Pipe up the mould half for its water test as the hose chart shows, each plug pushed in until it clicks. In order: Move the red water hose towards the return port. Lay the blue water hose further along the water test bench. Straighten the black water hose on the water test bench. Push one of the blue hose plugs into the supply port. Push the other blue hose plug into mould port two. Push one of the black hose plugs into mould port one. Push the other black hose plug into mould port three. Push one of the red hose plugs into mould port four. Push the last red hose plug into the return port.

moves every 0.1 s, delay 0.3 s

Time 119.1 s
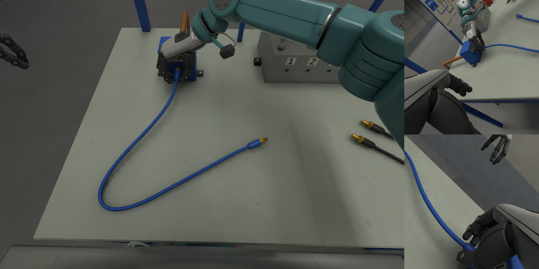C559 R487590352488599502401488501019t517530624i524565626m506563625e570539308 L401561326500600500423500437096t515512623i521396625m504393625e375553255 E501559

R500500498501500500500t500505500i500493499m500494499
R500500501i500494500m500494500
R500500502t500506500i499494500m500495500
R500500502t500502499i499492499m500495500
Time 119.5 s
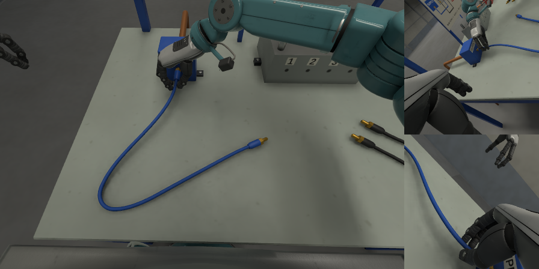C559 R486590349488599506401488502007t515535625i524557626m506558625e574538308 L401561326500600500423500437096t515512623i521396625m504393625e375553255 E501559

R500500503i499491498m500494500
R500500504i499496498m500493499
R501499504t500507499i499496499m500497499
R502498505t502525492i496488496m499492495
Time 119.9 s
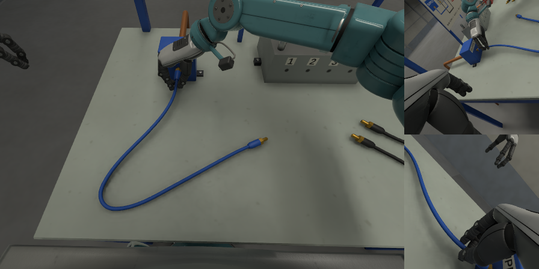C559 R486590349488599505401488501006t515532626i525553627m507553626e574538308 L401561326500600500423500437096t515512623i521396625m504393625e375553255 E501559

R502497507t504539483i494480492m498484490
R501497508t506548474i491475488m497478486
R501498510
R501499511t507548473
